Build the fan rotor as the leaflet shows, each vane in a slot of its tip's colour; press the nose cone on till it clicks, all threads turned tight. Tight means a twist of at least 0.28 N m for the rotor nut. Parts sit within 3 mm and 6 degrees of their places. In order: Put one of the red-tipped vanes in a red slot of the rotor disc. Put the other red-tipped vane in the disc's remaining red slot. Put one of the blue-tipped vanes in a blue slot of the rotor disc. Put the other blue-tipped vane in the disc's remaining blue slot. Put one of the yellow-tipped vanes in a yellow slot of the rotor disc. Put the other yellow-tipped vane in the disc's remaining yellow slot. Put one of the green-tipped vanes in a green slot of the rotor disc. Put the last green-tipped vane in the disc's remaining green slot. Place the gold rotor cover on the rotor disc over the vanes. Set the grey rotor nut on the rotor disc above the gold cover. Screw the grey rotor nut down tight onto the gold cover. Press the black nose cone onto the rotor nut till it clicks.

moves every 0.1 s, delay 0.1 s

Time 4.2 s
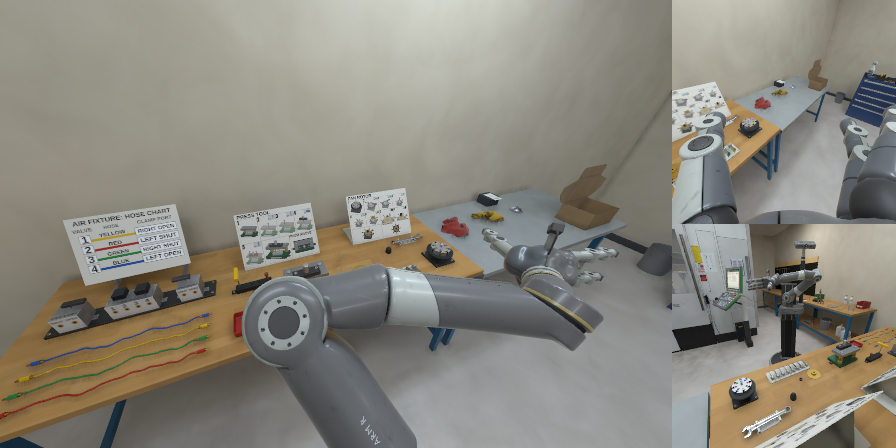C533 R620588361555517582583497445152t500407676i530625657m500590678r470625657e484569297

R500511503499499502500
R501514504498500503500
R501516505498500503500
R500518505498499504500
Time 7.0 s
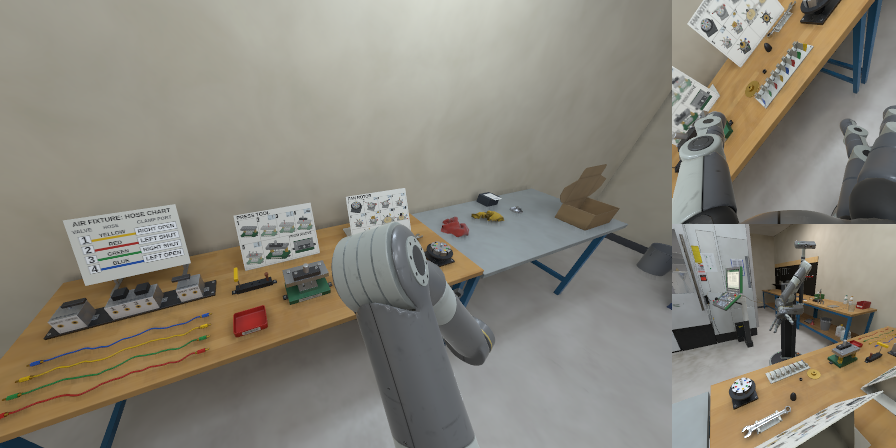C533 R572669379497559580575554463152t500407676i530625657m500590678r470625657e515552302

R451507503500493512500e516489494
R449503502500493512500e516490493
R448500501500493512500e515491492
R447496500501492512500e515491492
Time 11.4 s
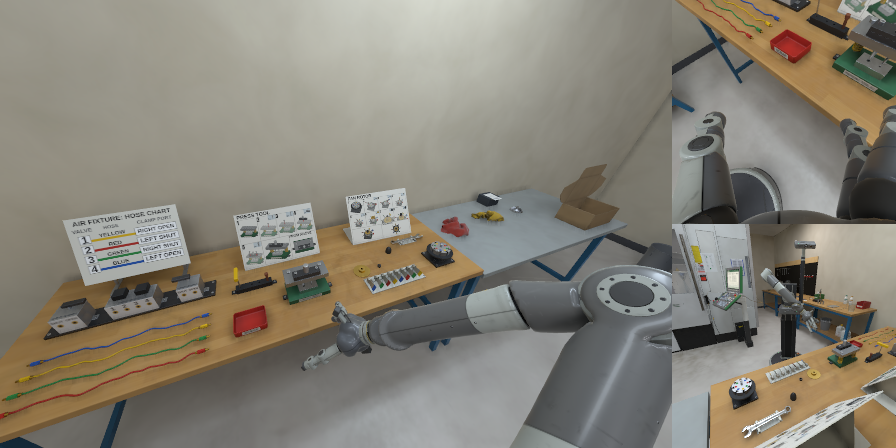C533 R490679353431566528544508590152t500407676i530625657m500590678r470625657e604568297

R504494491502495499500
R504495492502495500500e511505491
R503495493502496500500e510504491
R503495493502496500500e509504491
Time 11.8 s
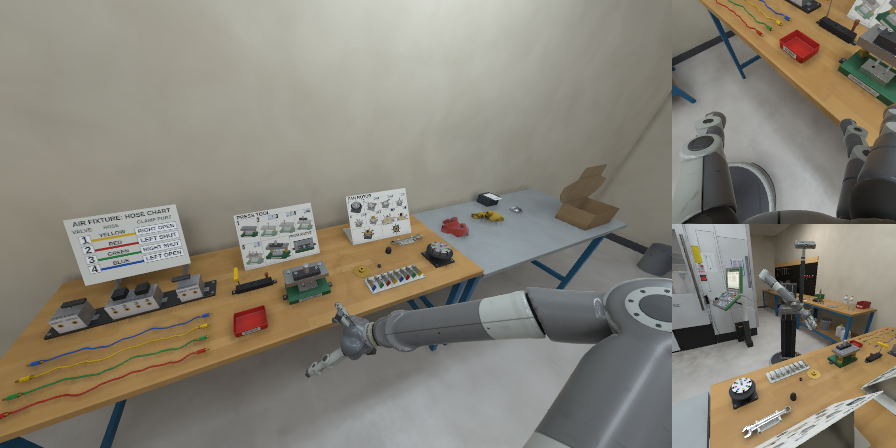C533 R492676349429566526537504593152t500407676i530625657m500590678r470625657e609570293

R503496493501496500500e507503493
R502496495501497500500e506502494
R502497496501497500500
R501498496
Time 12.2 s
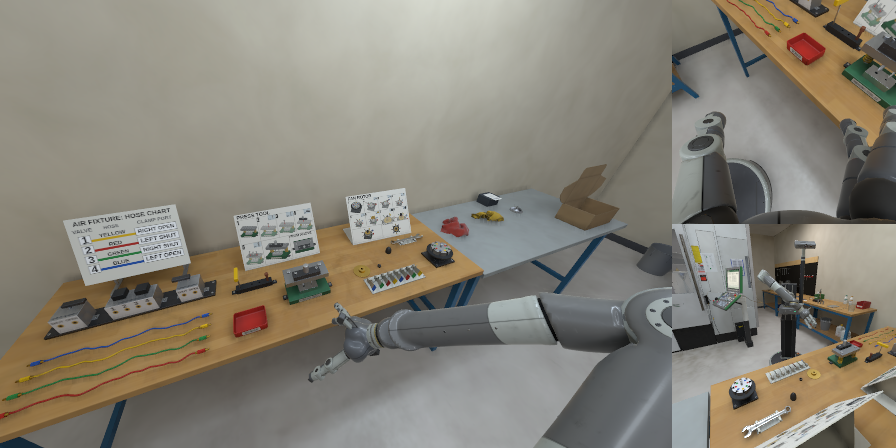C533 R493674346428566523532501595152t500407676i530625657m500590678r470625657e612571289

R501498497501498500500
R501498498
hold
R500500499
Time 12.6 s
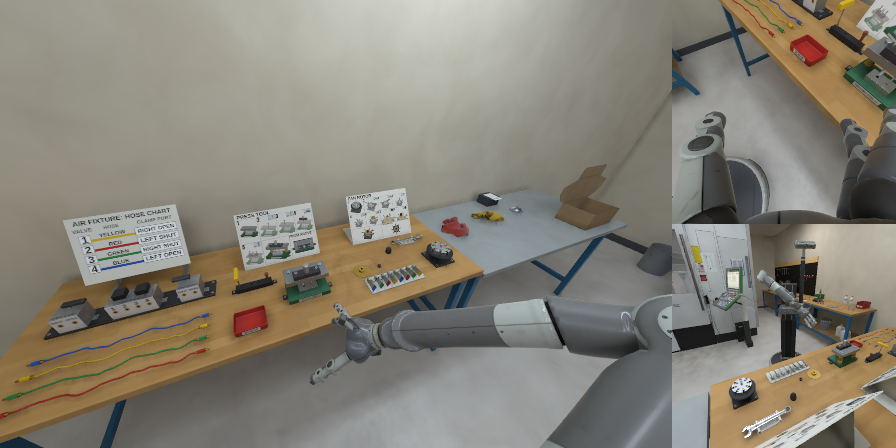C533 R494673345428565522529500596152t500407676i530625657m500590678r470625657e614572288

hold
hold
hold
B502500499
B509500496
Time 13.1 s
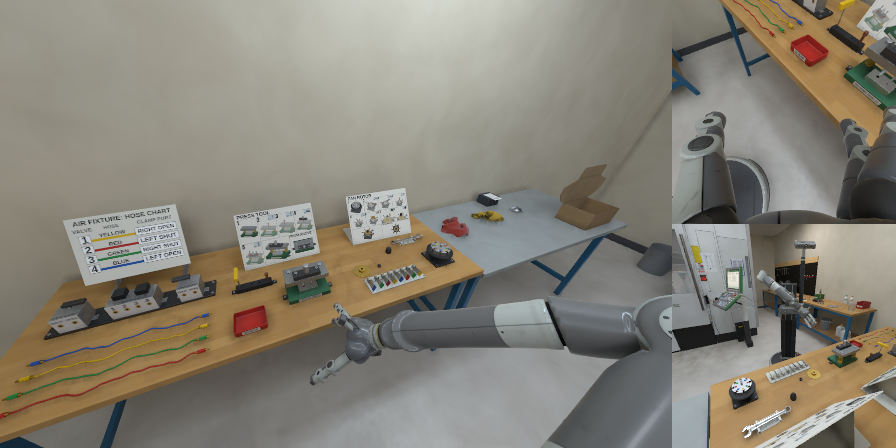C533 R494673344428565522529500596152t500407676i530625657m500590678r470625657e614572288

B518500491
B526500486
B534499482
B541499478
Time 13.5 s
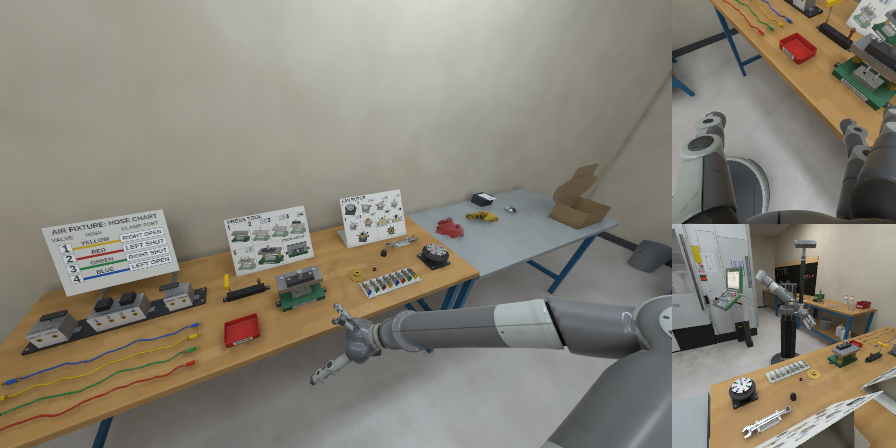C533 R494673344428565522529500596152t500407676i530625657m500590678r470625657e613571287

R501500501 B548499476
R501500501 B554499473
B559498470
B563498467
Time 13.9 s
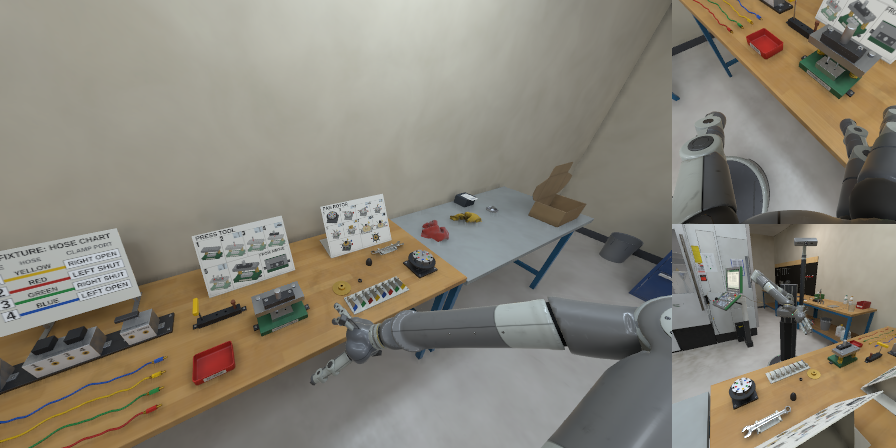C533 R494673344428565522530500596152t500407676i530625657m500590678r470625657e613571285

B566498467
B568498466
B569498465
B568498465
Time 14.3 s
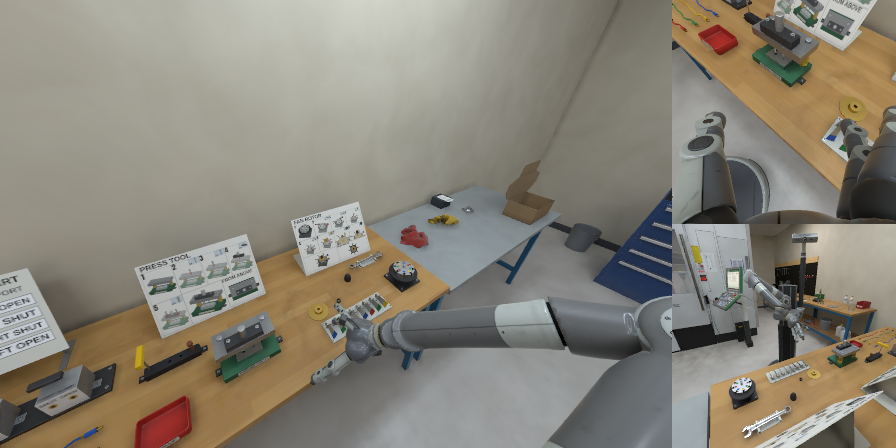C533 R494673344428565522529500596152t500407676i530625657m500590678r470625657e613572285

B567498466
B564498468
B560498469
B556498472
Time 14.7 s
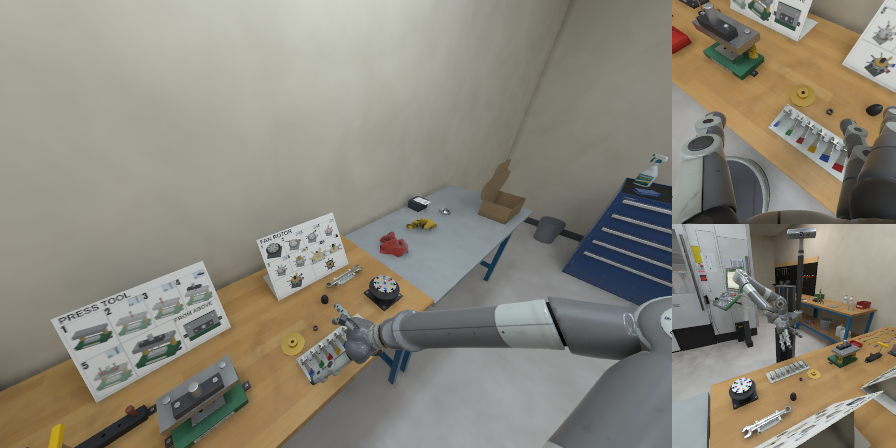C533 R494673344428565522529500596152t500407676i530625657m500590678r470625657e613572285

B550499475
B543499479
B536499481
B528499486
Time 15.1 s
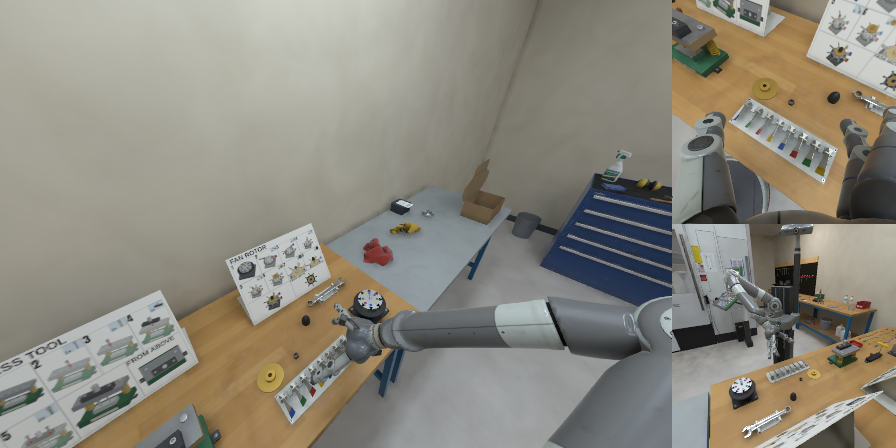C533 R494673344428565522529500596152t500407676i530625657m500590678r470625657e613572286

B520499491
B512500495
hold
hold
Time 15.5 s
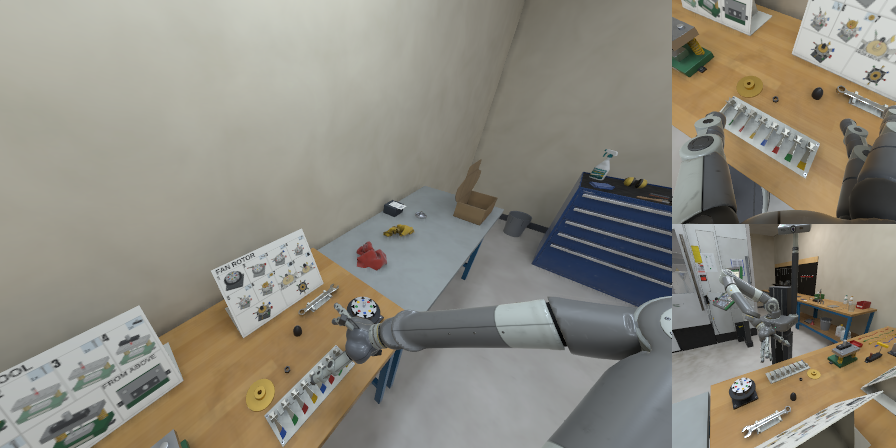C533 R494673344428565522529500596152t500407676i530625657m500590678r470625657e614572287

hold
hold
hold
hold
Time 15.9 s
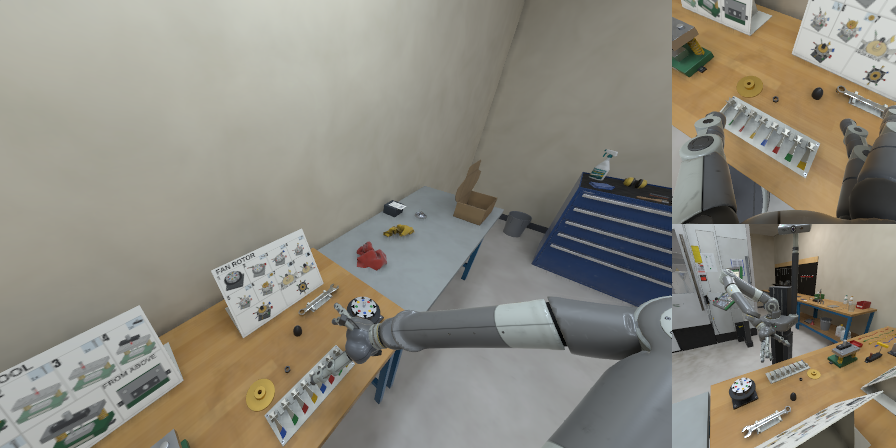C533 R494673344428565522529500596152t500407676i530625657m500590678r470625657e614572287

R500501500t500502500m500498500
R500503500500500499500t500511500m500489500
R499506501499501497500t500512500m500488500
R498509501498503495500t500511499m500489499
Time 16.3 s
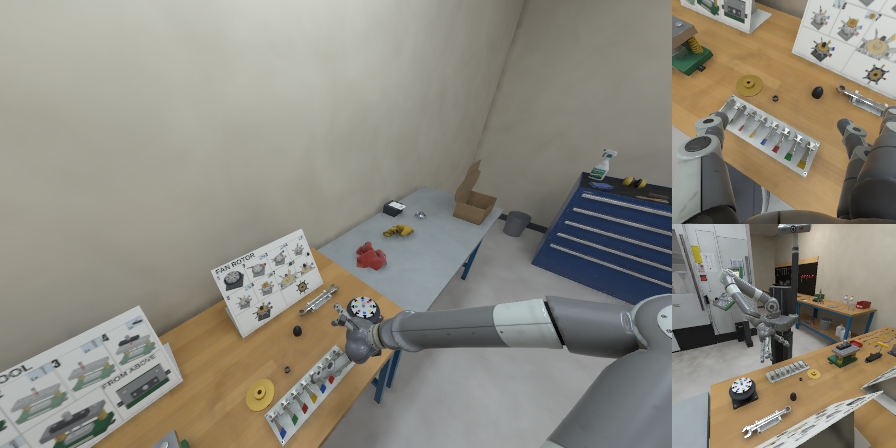C533 R494674344429566522529500596146t500414677i530625657m500583679r470625657e613571288

R497511501497505491500t500508499m500490499
R497512500496507488500t500507500m500489500
R496511500495507486500t500506500m500488500
R497511501494507486500t500507500m500488500e435464504
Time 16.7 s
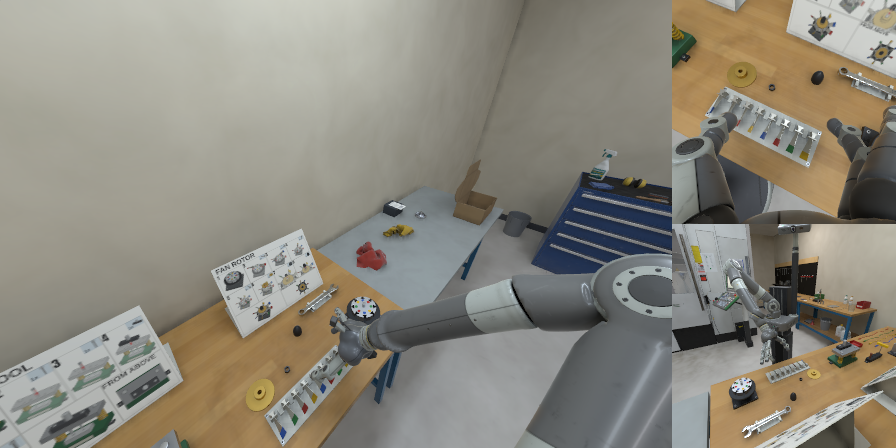C533 R493680345441577523537501593122t500424676i530625657m500569678r470625657e596558292

R497511502494507486500t500507500m500488500e438472503
R497510502494507486500t500508500m500488500e442479502
R497510501494507486500t500508499m500488500e448485503
R498511502493508486500t500509499m500488500e455492506
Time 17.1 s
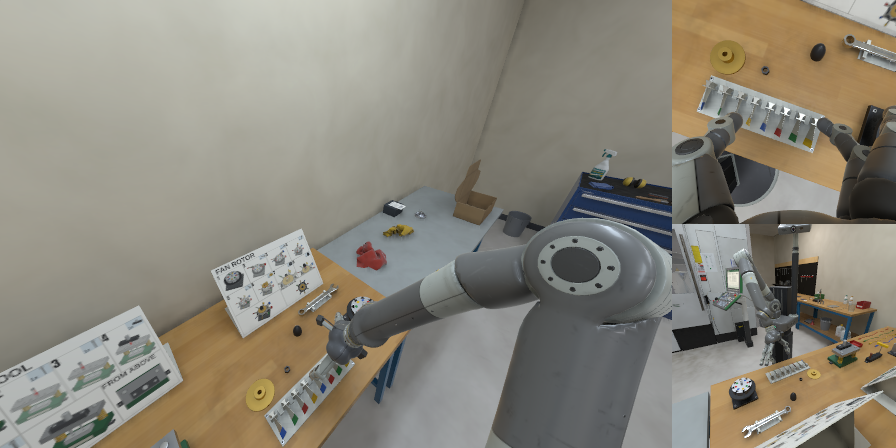C533 R492684345457588521546501589102t500431676i530625657m500557678r470625657e570546294

R498512502492508486500t500509500m500488500e462499512
R497513502491508485500t500510500m500488500e468505517
R497514502491508485500t500510500m500488500e471510521
R498514501491508486500t500510500m500488500
